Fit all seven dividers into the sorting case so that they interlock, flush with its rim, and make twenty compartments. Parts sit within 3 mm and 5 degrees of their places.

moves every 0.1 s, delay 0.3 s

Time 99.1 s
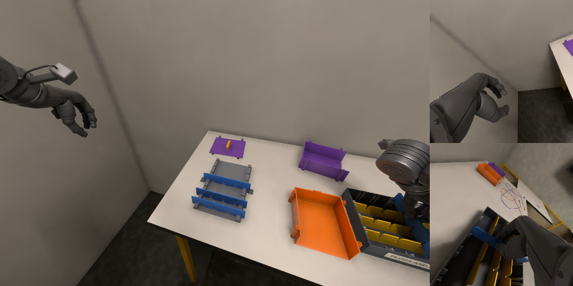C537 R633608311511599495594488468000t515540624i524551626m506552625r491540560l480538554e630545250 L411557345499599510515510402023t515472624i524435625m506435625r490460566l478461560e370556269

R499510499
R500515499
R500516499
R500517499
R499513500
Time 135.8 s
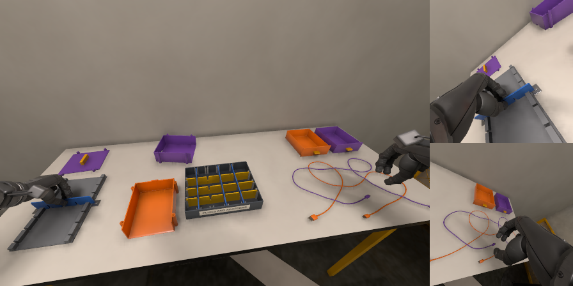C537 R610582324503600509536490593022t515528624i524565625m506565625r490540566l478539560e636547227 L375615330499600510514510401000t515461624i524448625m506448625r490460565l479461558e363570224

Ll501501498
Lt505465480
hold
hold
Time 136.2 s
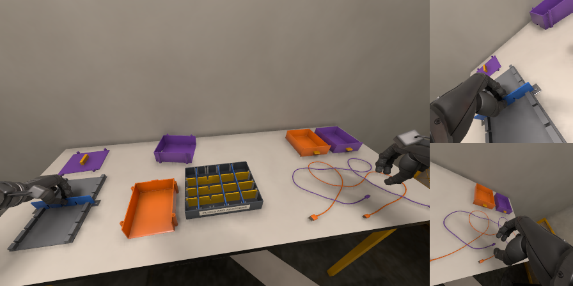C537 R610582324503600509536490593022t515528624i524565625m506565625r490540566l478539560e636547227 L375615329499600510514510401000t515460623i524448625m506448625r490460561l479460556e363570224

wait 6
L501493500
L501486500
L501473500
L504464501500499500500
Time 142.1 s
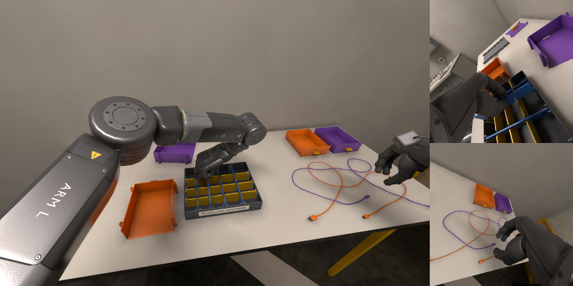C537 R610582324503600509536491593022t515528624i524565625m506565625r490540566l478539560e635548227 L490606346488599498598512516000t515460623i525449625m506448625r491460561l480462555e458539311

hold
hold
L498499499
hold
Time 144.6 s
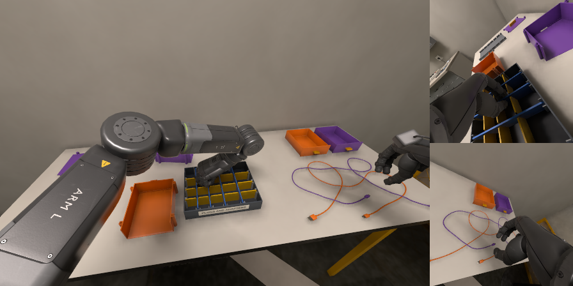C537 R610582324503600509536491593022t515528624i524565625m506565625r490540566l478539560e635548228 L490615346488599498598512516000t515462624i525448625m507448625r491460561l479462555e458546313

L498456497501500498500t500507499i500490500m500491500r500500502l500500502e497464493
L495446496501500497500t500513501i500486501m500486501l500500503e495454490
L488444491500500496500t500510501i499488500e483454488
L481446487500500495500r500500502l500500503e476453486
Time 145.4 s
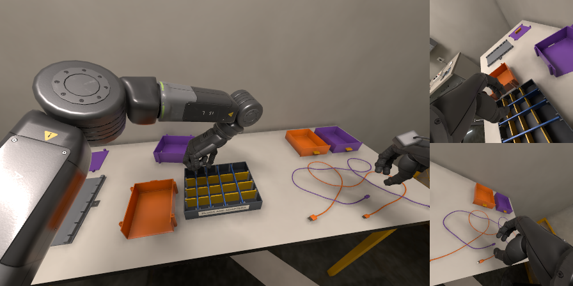C537 R610582324503600509536491593022t515528624i524565625m506565625r490540566l478539560e635548227 L484585342495600500599505516028t515475624i524432625m507432625r491460564l479461559e448520306

L493491495
L497496498
hold
hold
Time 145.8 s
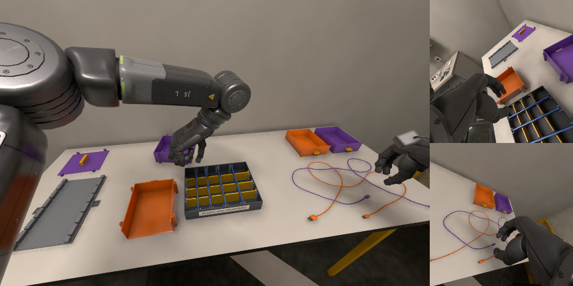C537 R610582324503600509536491593022t515528624i524565625m506565625r490540566l478539560e635548227 L479578337500600501599500516028t515475624i524432625m507432625r491460565l479461559e440515303

hold
hold
hold
hold
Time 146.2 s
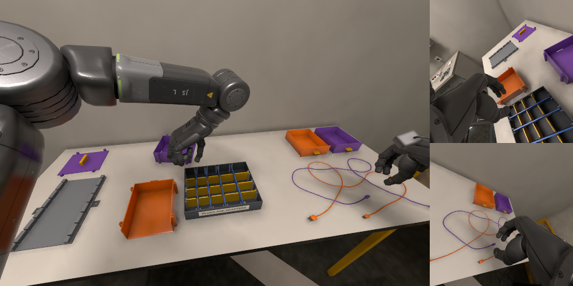C537 R610582324503600509536491593022t515528624i524565625m506565625r490540566l478539560e635548227 L479578337500600500599500516028t515475624i524432625m507432625r491460565l479461559e439514302

hold
hold
hold
hold
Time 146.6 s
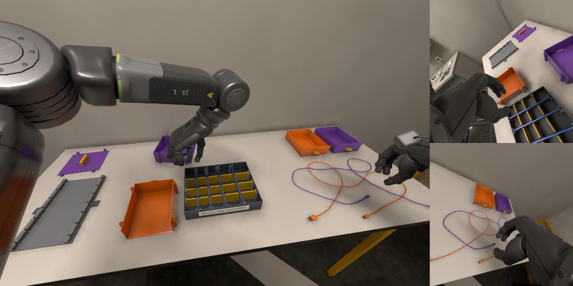C537 R610582324503600509536491593022t515528624i524565625m506565625r490540566l478539560e635548227 L479578337500600500599500516028t515475624i524432625m507432625r491460565l479461559e439514302

hold
hold
hold
hold
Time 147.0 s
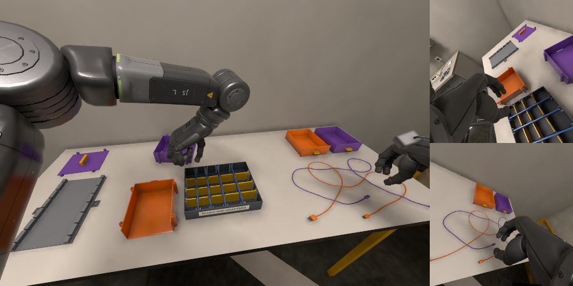C537 R610582324503600509536491593022t515528624i524565625m506565625r490540566l478539560e635548227 L479578337500600500599500516028t515475624i524432625m507432625r491460565l479461559e439514302

done
